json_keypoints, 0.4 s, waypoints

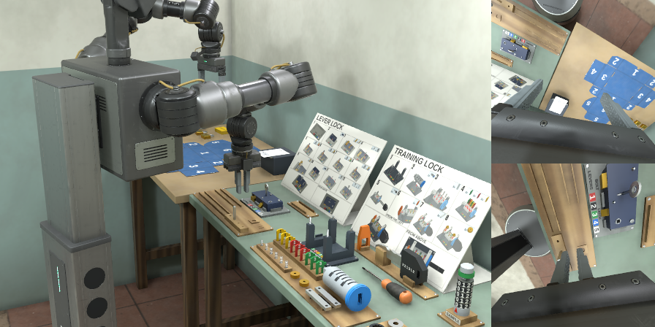R 428 -53 909, 1 0 -100, 97 -24 1, 15. L 561 293 1159, 0 0 -100, 0 100 0, 110. Base. Camera -725 -1514 1609, 59 74 -31, 78 -62 0
{"right": {"points": [426.9, -53.6, 1029.4, 411.3, -49.1, 909.2, 445.6, -57.6, 909.6]}, "left": {"points": [561.6, 293.4, 1278.5, 561.4, 358.3, 1158.5, 561.4, 228.3, 1158.6]}, "base": [0.0, 0.0, 0.000]}

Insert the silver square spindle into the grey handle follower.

{"right": {"points": [383.4, -68.9, 1016.8, 366.9, -64.8, 896.7, 401.2, -73.2, 896.9]}, "left": {"points": [561.5, 293.1, 1278.6, 561.5, 358.1, 1158.6, 561.4, 228.1, 1158.6]}, "base": [0.2, 0.0, 0.000]}
